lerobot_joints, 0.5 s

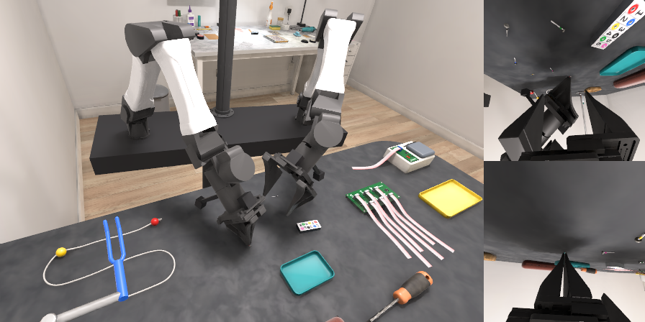R joints 27 31 117 -16 86 -4, 490 -68 13, 63 40 -67, -54 84 0, 1. L joints 29 23 111 3 62 -27, 443 20 79, 31 -70 -65, 92 40 0, 75. Camera 815 -232 548, -72 28 -63, 29 95 9
{"right_j1.pos": 27.4, "right_j2.pos": 31.2, "right_j3.pos": 116.7, "right_j4.pos": -15.6, "right_j5.pos": 86.3, "right_j6.pos": -3.6, "right_grip.pos": 1, "left_j1.pos": 28.7, "left_j2.pos": 22.6, "left_j3.pos": 111.3, "left_j4.pos": 3.0, "left_j5.pos": 62.4, "left_j6.pos": -26.7, "left_grip.pos": 100}

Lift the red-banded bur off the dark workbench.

{"right_j1.pos": 22.1, "right_j2.pos": 29.6, "right_j3.pos": 112.4, "right_j4.pos": -6.5, "right_j5.pos": 69.0, "right_j6.pos": -20.6, "right_grip.pos": 1, "left_j1.pos": 28.7, "left_j2.pos": 22.6, "left_j3.pos": 111.3, "left_j4.pos": 3.0, "left_j5.pos": 62.4, "left_j6.pos": -26.7, "left_grip.pos": 100}
